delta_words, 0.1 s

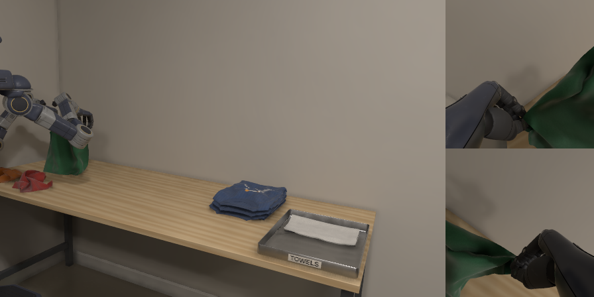R -770 327 2116, 11 96 26, 39 -28 88, 0, tips 15 40 125, 22 48 125, 4 50 126, -13 47 122, -28 49 109. L -982 327 2198, 14 96 24, -47 27 -84, 0, tips 15 -40 125, 21 -52 126, 4 -51 125, -13 -47 122, -27 -49 110. Base. Camera 607, 1 19 98, 100 -5 0

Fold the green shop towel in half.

R right 2 up 33 near 6 tipaway 2 ccw 2 tipright 2t501512496i499493498m501494497r500500500l500500500 L right 1 up 33 away 4 tipaway 3 tipright 2t502486495i499510497m500502499r500499500l500500500
